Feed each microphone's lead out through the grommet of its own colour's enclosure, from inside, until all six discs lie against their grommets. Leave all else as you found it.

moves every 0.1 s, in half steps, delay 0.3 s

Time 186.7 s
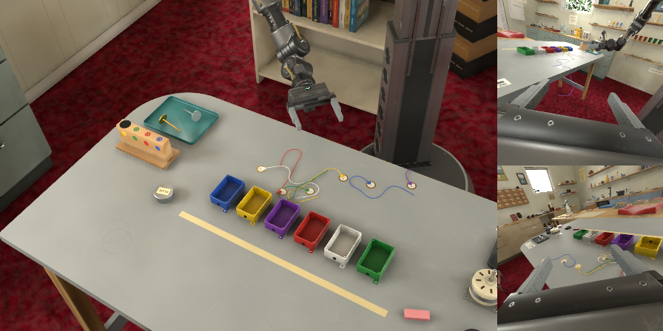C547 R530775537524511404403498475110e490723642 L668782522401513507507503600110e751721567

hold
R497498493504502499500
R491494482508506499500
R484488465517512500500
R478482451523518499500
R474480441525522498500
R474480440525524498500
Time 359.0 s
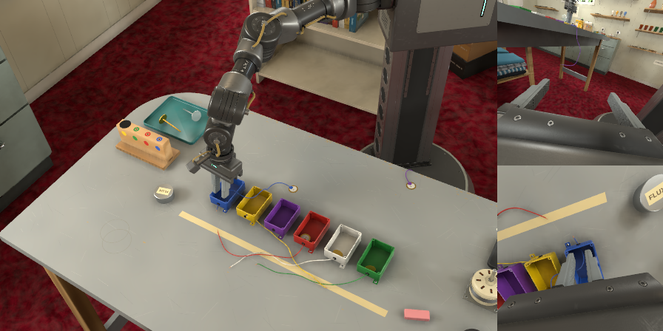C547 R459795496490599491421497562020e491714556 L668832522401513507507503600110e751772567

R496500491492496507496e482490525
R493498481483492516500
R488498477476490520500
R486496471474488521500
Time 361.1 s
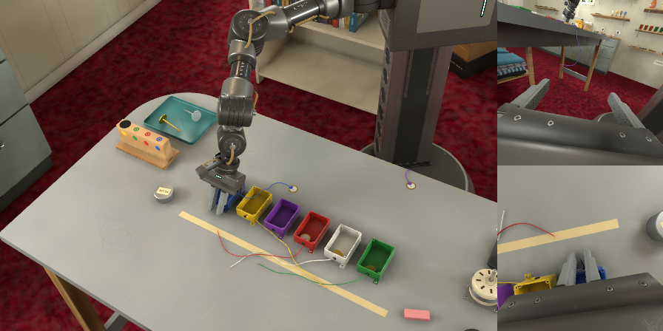C547 R455803487471590467416493554016e484718567 L668832522401513507507503600110e751772567

R501498502
hold
R497498499498500501500
R487494484493504503500
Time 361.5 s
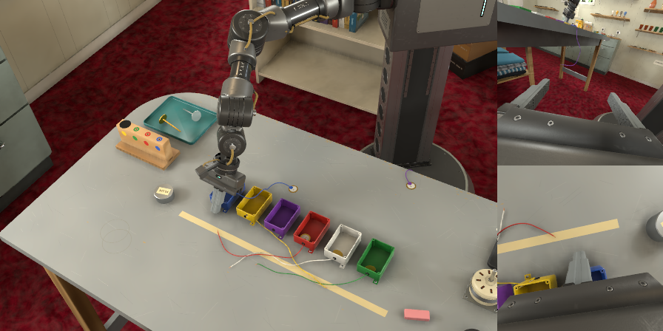C547 R454803487471590467416493554000e484719567 L668832522401513507507503600110e751772567

R475488469484506504500
R466484453477508507500
R460482449476508510500
R469486454481504507500
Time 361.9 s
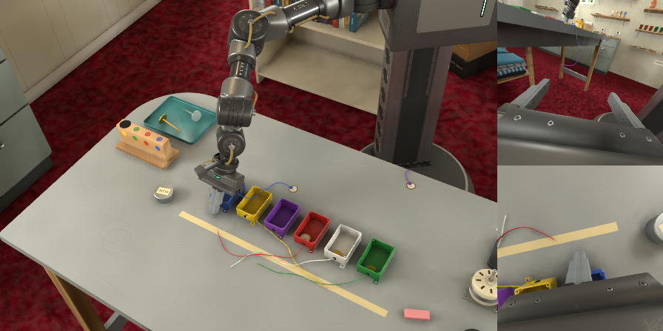C547 R453802485469588464417494556000e484719567 L668832522401513507507503600110e751772567

R477490464488502507500
R475492460486502508500
R469490450480502510500
R458494433477500513500
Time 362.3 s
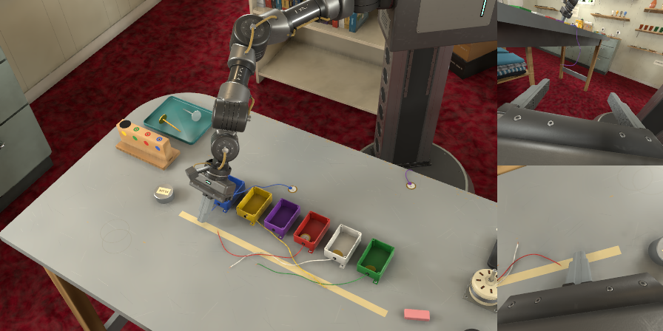C547 R446799476463581454420498560000e485721565 L668832522401513507507503600110e751772567

R452498424474498517500
R457500431478498515500
R470500452483500511524
R483498474490500506500
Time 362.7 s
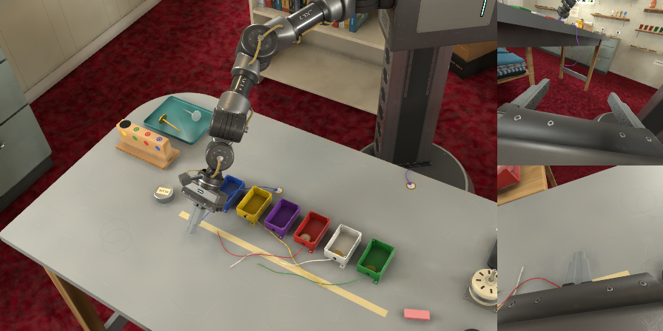C547 R438798464457571444420500560000e489725559 L668832522401513507507503600110e751772567

R494498491495500504500
hold
R501496502
R503484507
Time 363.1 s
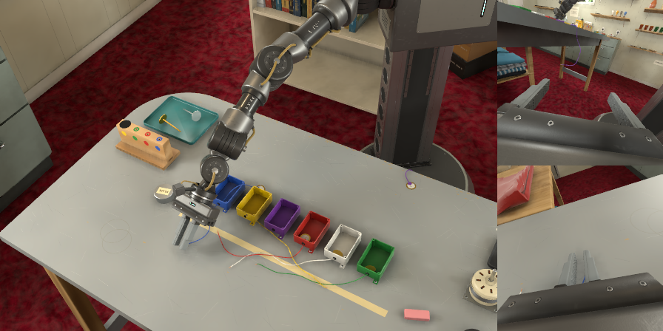C547 R433798456453562437420500560021e497735550 L668832522401513507507503600110e751772567

R511470517502500499500
R520466533505500496500
R530474548512498491500
R541490563519496488500e458448556 Le500502500
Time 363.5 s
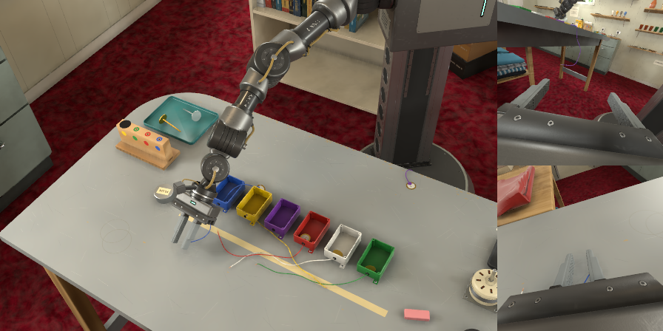C547 R433796456453561437420500560024e496733552 L668832522401513507507503600110e751772567

R548500576522494485500
R552506582526494483500
R551506583526494483500
R548506576524496484500
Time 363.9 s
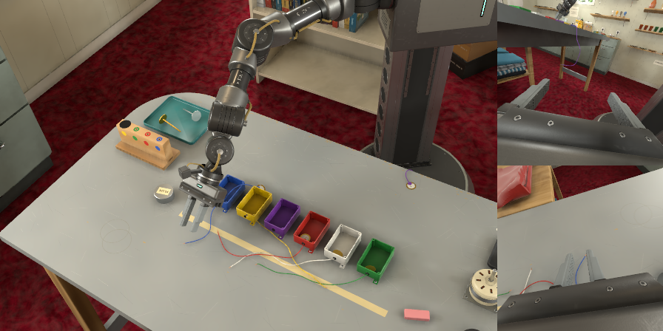C547 R441792467458570442419499558024e486722562 L668832522401513507507503600110e751772567

R542506567522496485500
R530504548516496487500
R518502529510498492500
R508502514507500495500
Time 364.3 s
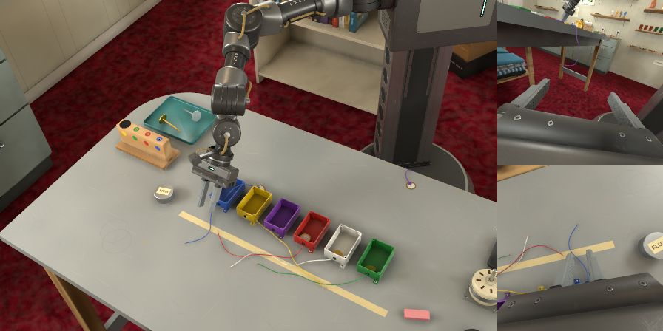C547 R451793483468582453417499556024e480717573 L668832522401513507507503600110e751772567

R504502505
R503500501
hold
hold
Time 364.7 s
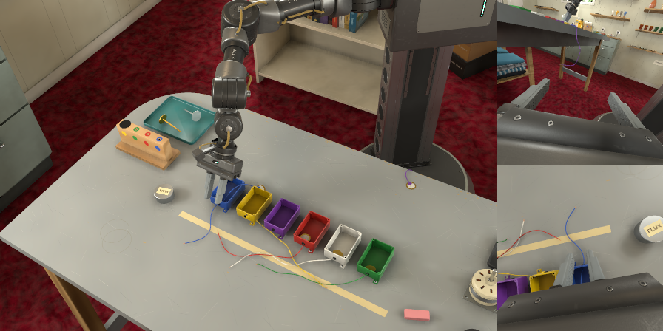C547 R454793488473586458416500554024e479717577 L668832522401513507507503600110e751772567

R500500500
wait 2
R497512497
R493524494
R491534493
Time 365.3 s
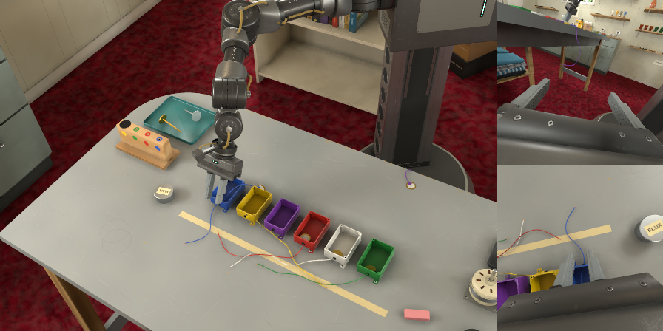C547 R454793489473587458416500554024e479716577 L668832522401513507507503600110e751772567

R491536495
R495532498
R498524501
R501514502
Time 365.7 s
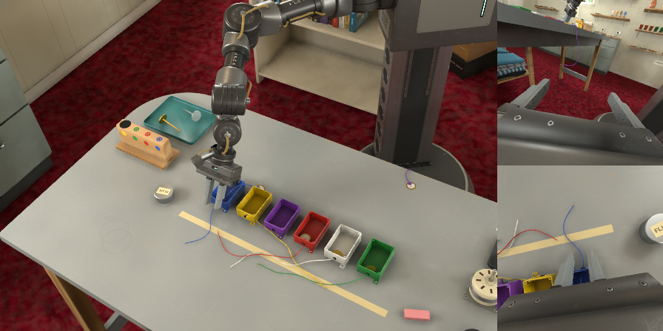C547 R453799487473587458416500554024e480718575 L668832522401513507507503600110e751772567

R500506500
hold
hold
R500498500500500500476
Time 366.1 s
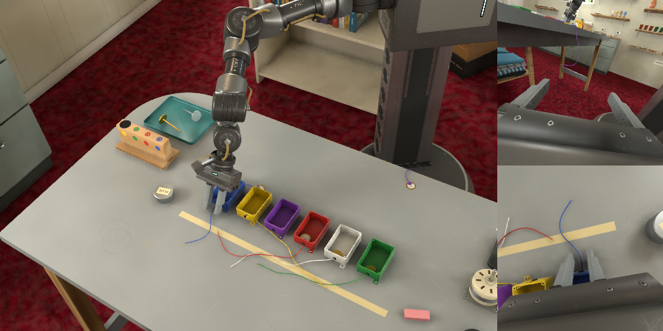C547 R452803487473587458416500554024e480720573 L668832522401513507507503600110e751772567

hold
hold
hold
hold
hold
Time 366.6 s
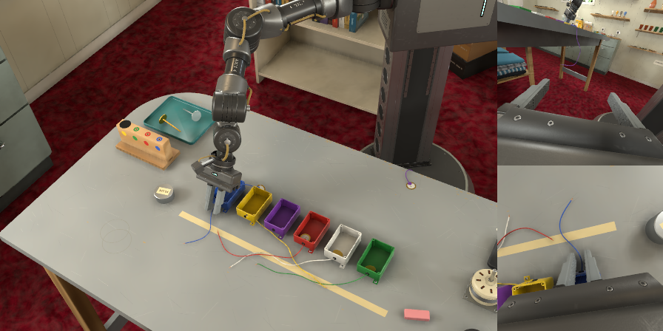C547 R452803487473587458416500554010e480720573 L668832522401513507507503600110e751772567

R499500498498500501500
R492496486495500504500
R483494468493500505500
R475492450490500506500
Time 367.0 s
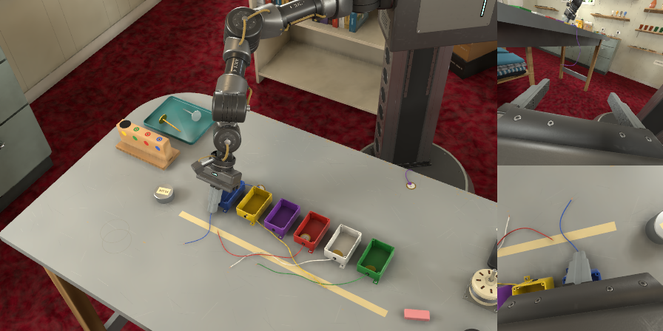C547 R452803487473587458416500554000e480720573 L668832522401513507507503600110e751772567

R469492439486500508500e522506463
R462492433483500511500e528512457
R459490435483500511500
R466494447487498510500
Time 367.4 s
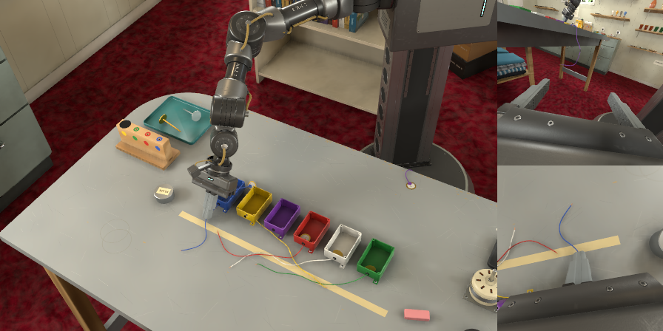C547 R448802480470583453416500554000e482721569 L668832522401513507507503600110e751772567

R475496460490498506500
R487498477493500505500
hold
hold
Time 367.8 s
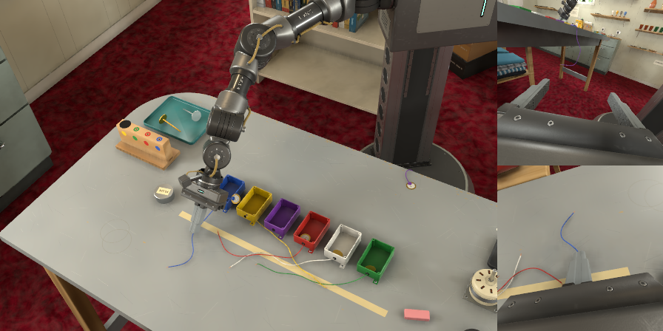C547 R441801468465576445416500554000e488724560 L668832522401513507507503600110e751772567

hold
hold
hold
hold
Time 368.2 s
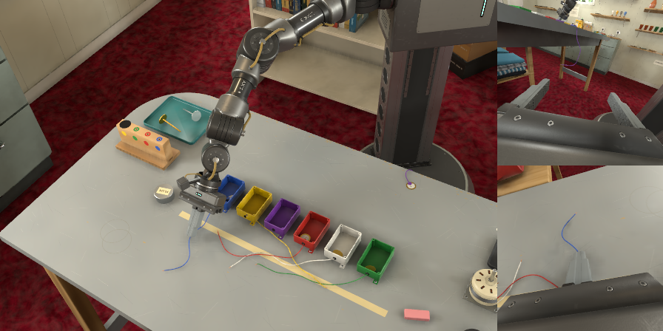C547 R440800466464574444416500554000e490726558 L668832522401513507507503600110e751772567

R497498499
R497498497498502501500
R495500493
R495500493
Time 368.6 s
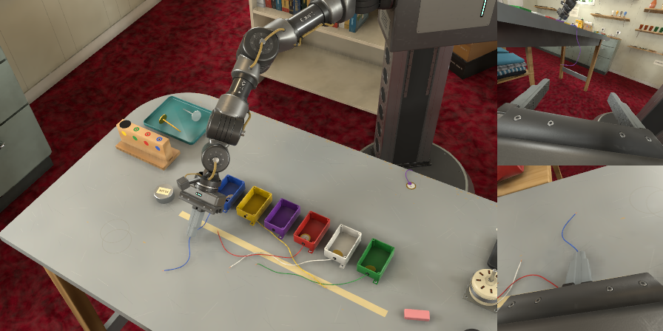C547 R440800466464574444416500554000e489726558 L668832522401513507507503600110e751772567

R495500493498500501500
R496500495
R496500495498500501500
R497498493
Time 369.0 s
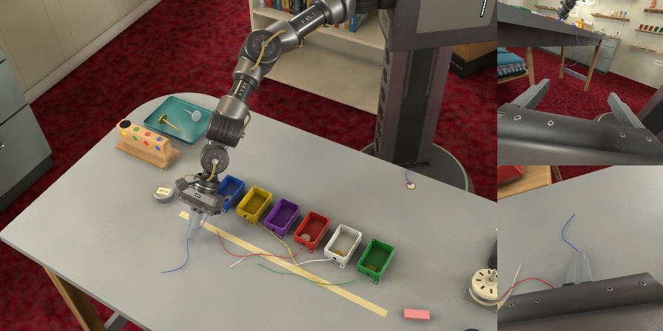C547 R439800465463573443416500555000e491727557 L668832522401513507507503600110e751772567

R497498493498500501500
R495498493
R495500493498500501500
R495500493
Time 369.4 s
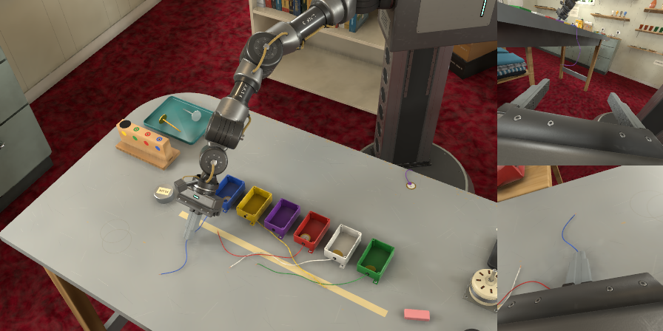C547 R438800463462573442416500555000e492728556 L668832522401513507507503600110e751772567

R497500493499500503500
R495500493497500503500
R496500495
R496498495
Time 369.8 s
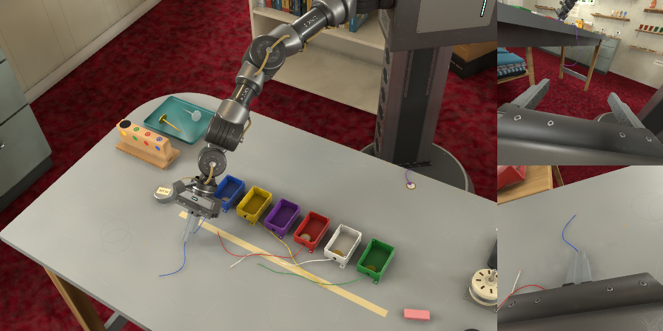C547 R437800462462572442416500555000e493729554 L668832522401513507507503600110e751772567

R495498493498500501500
R497500493496500501500
R495500493
R495500493496500501500
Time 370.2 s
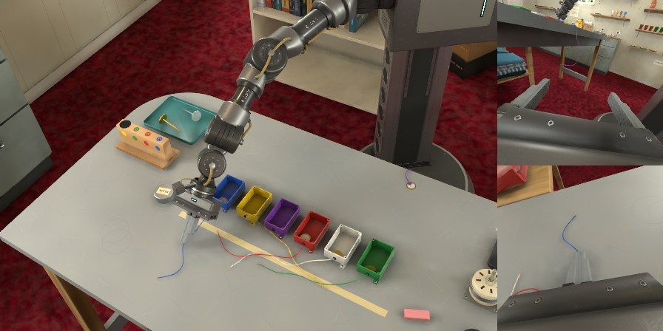C547 R436800461461571441416500555000e494731553 L668832522401513507507503600110e751772567

R496498491495500504500
R500498500498500501500
hold
hold
